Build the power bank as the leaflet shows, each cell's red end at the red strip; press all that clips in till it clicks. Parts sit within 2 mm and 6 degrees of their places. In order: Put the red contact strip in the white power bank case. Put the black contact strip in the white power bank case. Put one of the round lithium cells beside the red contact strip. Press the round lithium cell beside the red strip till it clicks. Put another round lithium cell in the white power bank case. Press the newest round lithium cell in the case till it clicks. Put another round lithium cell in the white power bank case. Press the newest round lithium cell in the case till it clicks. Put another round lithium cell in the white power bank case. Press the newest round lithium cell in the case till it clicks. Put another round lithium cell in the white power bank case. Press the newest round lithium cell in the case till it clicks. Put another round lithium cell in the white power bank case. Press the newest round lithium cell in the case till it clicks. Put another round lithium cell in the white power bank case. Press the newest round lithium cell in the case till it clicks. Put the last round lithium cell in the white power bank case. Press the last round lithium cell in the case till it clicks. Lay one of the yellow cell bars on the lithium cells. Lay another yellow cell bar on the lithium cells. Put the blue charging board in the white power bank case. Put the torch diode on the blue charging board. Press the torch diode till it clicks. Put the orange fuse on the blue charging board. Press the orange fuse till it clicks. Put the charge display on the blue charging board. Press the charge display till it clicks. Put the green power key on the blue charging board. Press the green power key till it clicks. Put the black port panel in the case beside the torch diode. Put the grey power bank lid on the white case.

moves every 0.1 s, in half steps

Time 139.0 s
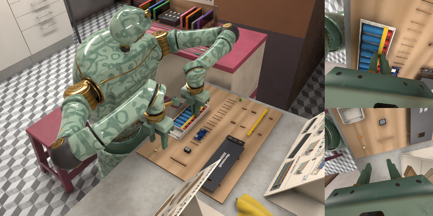C541 R481684407500600500577500437044e420650375 L517708470500600501579500438009e557648528

hold
L498500499498500499510
L498500499500500500505
L499500502500500500500
hold
L499492502
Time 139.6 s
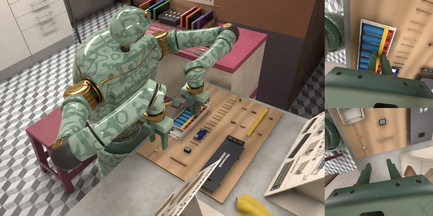C541 R481684407500600500577500437044e420650375 L517708470500600501579500438014e557648529

L498482499
L498480499
hold
hold
hold
hold
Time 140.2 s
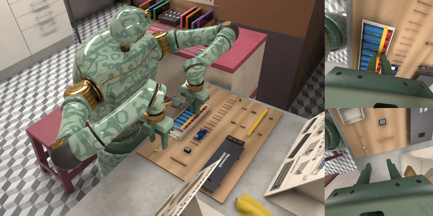C541 R481684407500600500577500437044e420650375 L517705470500600501579500438014e557646529

L509490499500500500510
L524484497
L555488492
L583496489
L602500484
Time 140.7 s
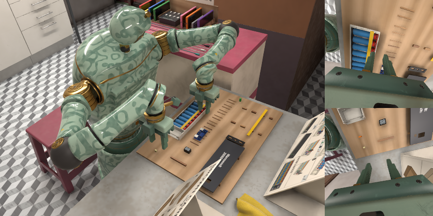C541 R481684407500600500577500437044e420650375 L526703469500600501579500438024e558647533

L610498483
L615498482498500499500
L615498482
L612498483
L612498483
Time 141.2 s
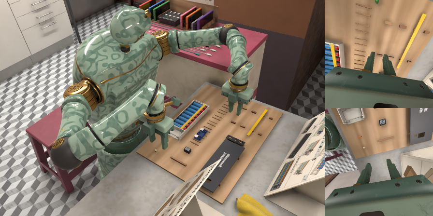C541 R481684407500600500577500437044e420650375 L557703464499600500579501438024e559652534

L606498483
L593500484
L564508489
L533512494
L513508498
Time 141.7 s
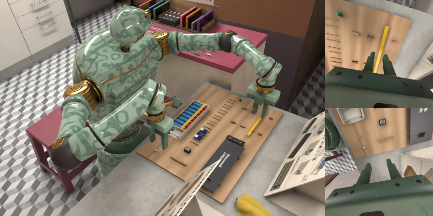C541 R481684407500600500577500437044e420650375 L581705460499600501579501438024e558656527

hold
hold
hold
L500504500498500499500
L502510501
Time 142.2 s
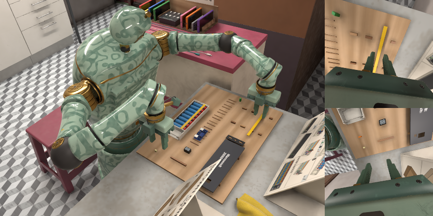C541 R481684407500600500577500437044e420650375 L582706460500600500579500438024e558657527

L502520501
L500526500
L498524499
L498512499
L497504501
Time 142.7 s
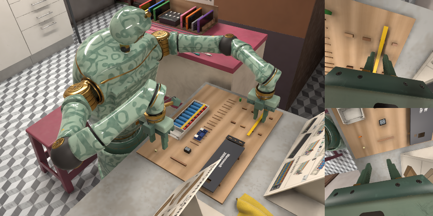C541 R481684407500600500577500437044e420650375 L582712460500600500579500438024e558660528

hold
hold
L500498500500498500476
hold
hold
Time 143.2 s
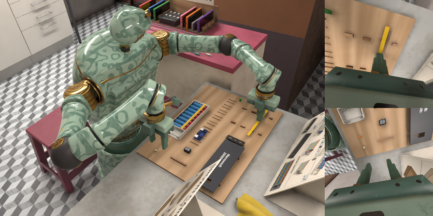C541 R481684407500600500577500437044e420650375 L582712460500600500579500439000e558660528

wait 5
L499502502
hold
hold
L500498500
hold
hold
hold
L497500501500500500524
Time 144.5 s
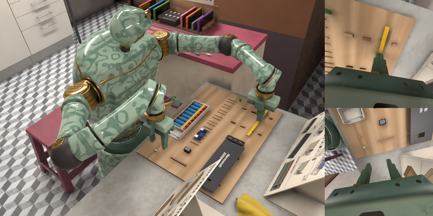C541 R481684407500600500577500437044e420650375 L582712460500600500579500439000e558660527

hold
hold
hold
L499496502
L499492502
L499486502
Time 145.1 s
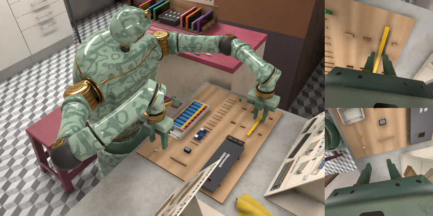C541 R481684407500600500577500437044e420650375 L582711460500600500579500439024e558660528

L499476502
L499470502
L498476499
L498488499
L500494500
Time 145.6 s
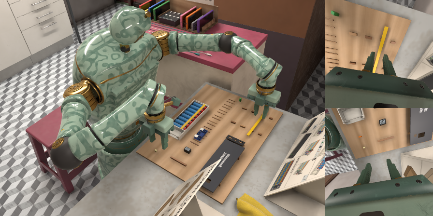C541 R481684407500600500577500437044e420650375 L582706460500600500579500439024e558657527

hold
hold
L499504502500502500500
L502510501500504500500
L502520501
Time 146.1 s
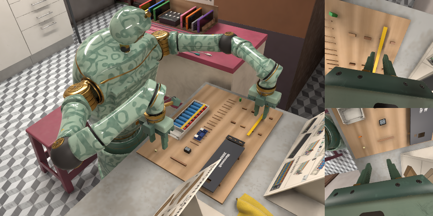C541 R481684407500600500577500437044e420650375 L582707460500600500578500437024e558658527

L498526499
L497522501
L499512502
hold
hold
hold
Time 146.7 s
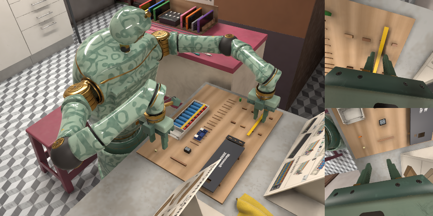C541 R481684407500600500577500437044e420650375 L582712460500600500578500437024e558660528

L500500500500500500476
hold
hold
hold
hold
hold
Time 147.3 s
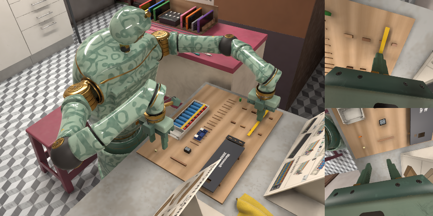C541 R481684407500600500577500437044e420650375 L582712460500600500578500437000e558660527

L497500501498500499524
hold
hold
L500498500
hold
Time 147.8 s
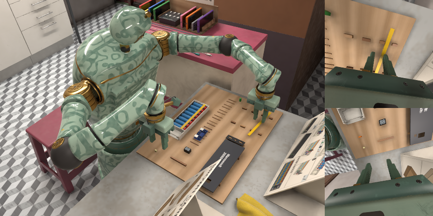C541 R481684407500600500577500437044e420650375 L582712460500600499578500437024e558661528

L500494500
L499488502
L499476502
L499470502
L498476499
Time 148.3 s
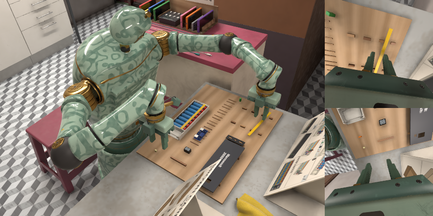C541 R481684407500600500577500437044e420650375 L582708460500600499578499437024e558658528

L498484499
hold
L499496502
L499498502
hold
L500500500500502500500
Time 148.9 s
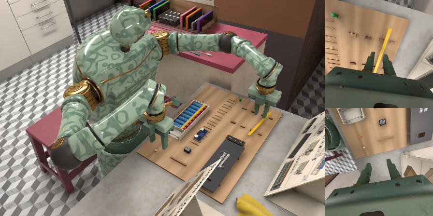C541 R481684407500600500577500437044e420650375 L582706460500600499578499437024e558657528

L506504495497508503500
L509510490494512505500
L509524492494508505500
L505532497497504503500
L502526501498502499500
